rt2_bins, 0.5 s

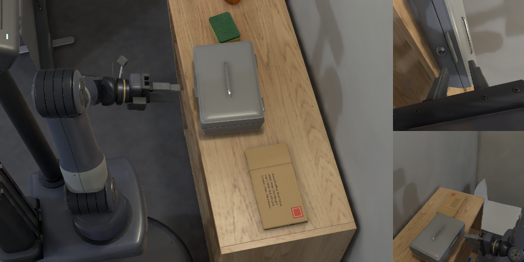R 310 227 83, 97 -9 -24, 24 -3 97, 38. Camera 270 -680 1554, 5 47 -88, 98 -18 -4

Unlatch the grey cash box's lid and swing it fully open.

0 141 127 120 127 126 128 166
